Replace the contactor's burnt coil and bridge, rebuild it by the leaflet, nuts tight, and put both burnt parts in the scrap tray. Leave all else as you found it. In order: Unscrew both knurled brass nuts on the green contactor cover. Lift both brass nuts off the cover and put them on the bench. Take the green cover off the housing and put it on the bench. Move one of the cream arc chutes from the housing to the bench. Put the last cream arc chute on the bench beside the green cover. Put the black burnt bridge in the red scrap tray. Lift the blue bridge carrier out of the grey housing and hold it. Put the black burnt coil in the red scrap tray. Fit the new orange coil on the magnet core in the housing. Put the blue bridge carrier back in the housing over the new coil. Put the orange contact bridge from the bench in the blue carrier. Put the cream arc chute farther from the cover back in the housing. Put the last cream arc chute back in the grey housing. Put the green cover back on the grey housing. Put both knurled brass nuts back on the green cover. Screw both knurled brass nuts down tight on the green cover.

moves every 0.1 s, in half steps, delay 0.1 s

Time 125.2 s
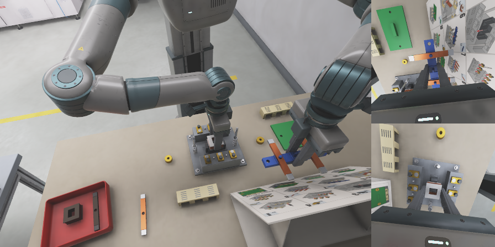C550 R511653350500600500483500599048e430567336 L562630318500600500516500401026e615554385

R499510503
R500510504
R500510504
R500512504
R501512502
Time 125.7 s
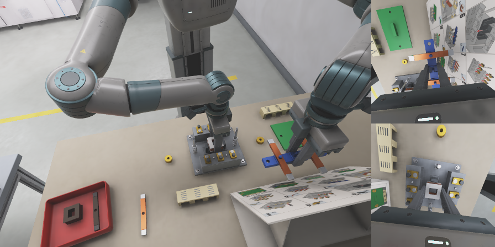C550 R512656350500600500484500599048e430569337 L562630318500600500516500401026e615554385

R501510502
R501510502
R499510503
hold
hold
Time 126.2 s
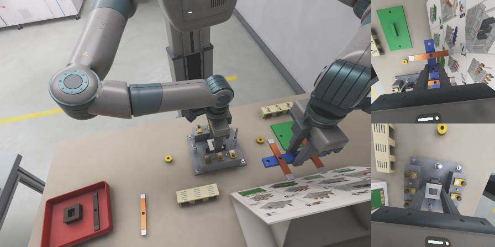C550 R512659350500600500483500599048e430571337 L562630318500600500516500401026e615554385

hold
R499498503500500500512
hold
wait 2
R502496504
R502478504
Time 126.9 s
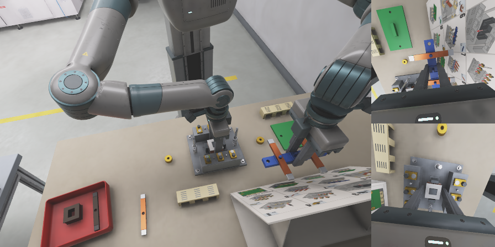C550 R511659350500600500483500599060e430571337 L562630318500600500516500401026e615554385

R502456504
R499428503
R499406503e496444488
R501392502e498434488
R498390501e494432489
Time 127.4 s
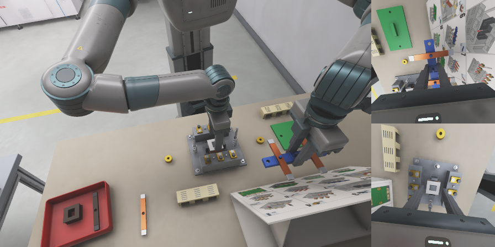C550 R512649350500600500483500599060e429565336 L562630318500600500516500401026e615554385

R487408493
R469432480
R444458459
R421474440
R404492429
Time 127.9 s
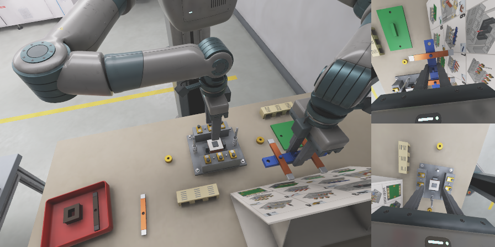C550 R507630347500600500483500599060e423553336 L562630318500600500516500401026e615554385

R399504424 L496494505
R399512424e415496536 L482494514
R402516425e424498536 L465492528
R409526431e438504533 L439490543
R415540438e450512529 L421488555
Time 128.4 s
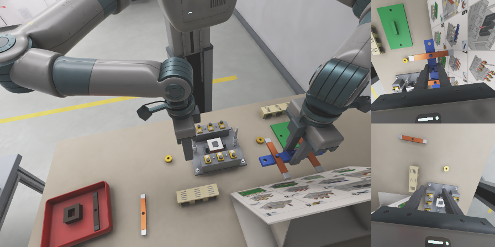C550 R485631330500600500483500599060e402551344 L560630319500600500516500401026e615554385

R426562446e465524523 L407488563
R434580451e475530518 L403490565
R441588457 L403488565
R447586460 L404488567
R458568468 L404488567
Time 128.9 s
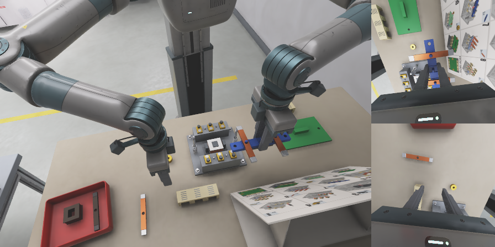C550 R469646317500600501483499599060e393556349 L540629332500600500516499401026e609554382

R470550477 L402490568
R483526489 L404498567
L408508562
R498500501 L427520550
L451528535
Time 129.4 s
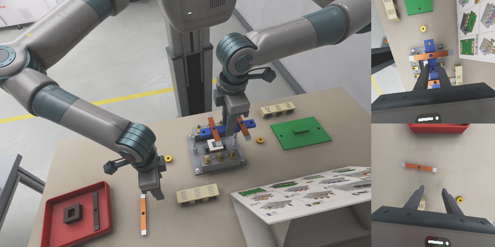C550 R462657312500600500483500599060e392560351 L518629346500600500516500401026e597555377

L475530520
L492526511
L500516504
L502510504
hold
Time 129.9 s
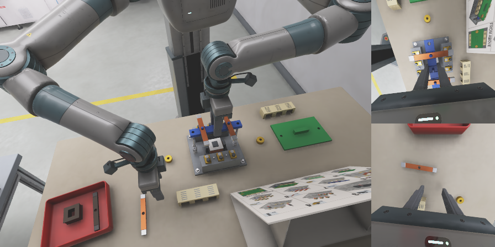C550 R462657312500600500483500599060e392560351 L512635350500600500516500401026e592560377

hold
hold
hold
L502500504
L502504504
L502508504
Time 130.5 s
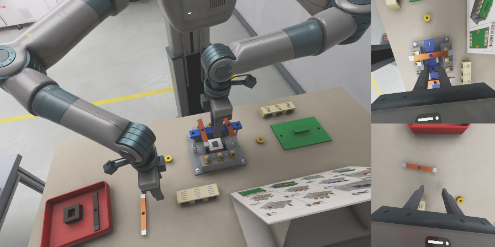C550 R462657312500600500483500599060e392560351 L512637350500600500516500401026e592561377

L499508503
L499508503
L499508503
L502508504
L502508504
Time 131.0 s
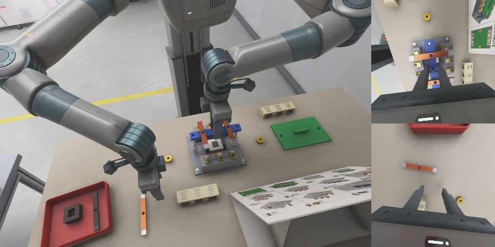C550 R462657312500600500483500599060e392560351 L511640350500600500516500401026e592563377

L502508504
L501508502
L501508502
L501508502
L502508504
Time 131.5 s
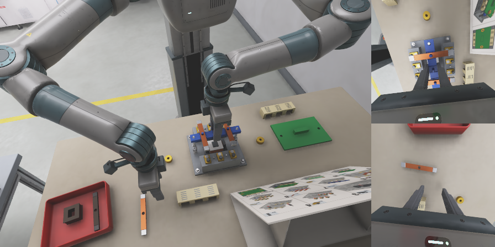C550 R462657312500600500483500599060e392560351 L511643350500600500516500401026e592564377

L502508504
L502508504
L502508504
L500508504
L499508503
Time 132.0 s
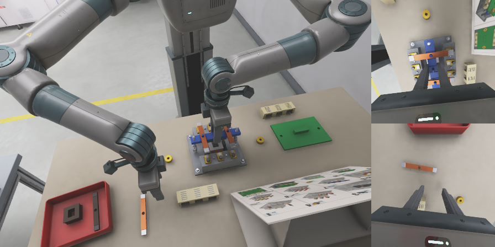C550 R462657312500600500483500599060e392560351 L512646350500600500516500401026e591566377

L499508503
L501508502
L502508504
L502508504
L502508504
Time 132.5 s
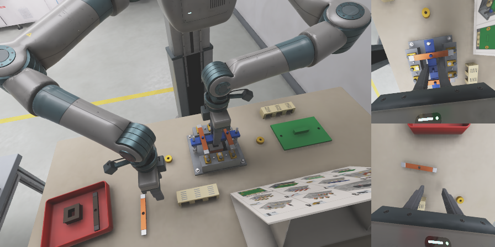C550 R462657312500600500483500599060e392560351 L511649350500600500516500401026e591568378

L501508502
L501508502
L501508502
L502508504
L502508504
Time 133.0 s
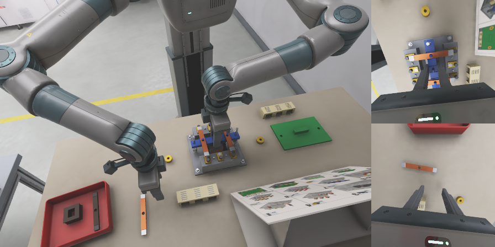C550 R462657312500600500483500599060e392560351 L512652350500600500516500401026e591570378

hold
hold
hold
hold
L499500503500500500516
hold
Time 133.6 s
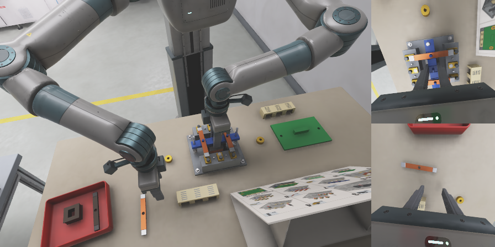C550 R462657312500600500483500599060e392560351 L512653350500600500516500401028e591571378

hold
L502500504
R500498500500496500469 L502496504
R494500489500476500500 L502484504
R488502477500452500500 L502466504
R482502466500436500500 L501448502
